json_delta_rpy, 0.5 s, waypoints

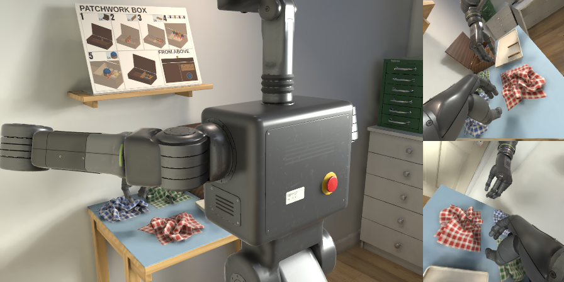R 510 -100 133, 3 5 -100, 38 92 6, 28, tips 15 26 124, 23 68 125, 7 69 126, -10 40 66, -22 39 60. L 501 105 130, 3 -10 -99, -29 95 -10, 27, tips 15 -26 124, 24 -68 125, 6 -68 125, -10 -40 66, -21 -39 60. Base. Camera -540 554 604, 79 -56 -26, -59 -81 -2

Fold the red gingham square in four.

{"right": {"position": {"x": 20.5, "y": 27.8, "z": -82.4}, "rotation": {"roll": -2.5, "pitch": 1.9, "yaw": 25.3}, "thumb": {"thumb_x": 0.1, "thumb_y": -0.3, "thumb_z": 0.1}, "index": {"index_x": 0.0, "index_y": 0.1, "index_z": 0.0}, "middle": {"middle_x": 0.0, "middle_y": 0.0, "middle_z": -0.5}, "little": {"little_x": 0.7, "little_y": -0.5, "little_z": 0.0}}, "left": {"position": {"x": 14.4, "y": -44.4, "z": -81.9}, "rotation": {"roll": 5.8, "pitch": 1.8, "yaw": -11.2}, "grip": 0.29, "thumb": {"thumb_x": -0.1, "thumb_y": 0.1, "thumb_z": 0.1}, "index": {"index_x": 0.0, "index_y": -0.2, "index_z": 0.0}, "middle": {"middle_x": 0.0, "middle_y": -0.2, "middle_z": 0.1}, "ring": {"ring_x": -0.1, "ring_y": 0.2, "ring_z": -0.5}, "little": {"little_x": 0.6, "little_y": 0.2, "little_z": -0.3}}, "base": {"forward": 0.1, "left": -0.3, "turn_left": 0.0}}
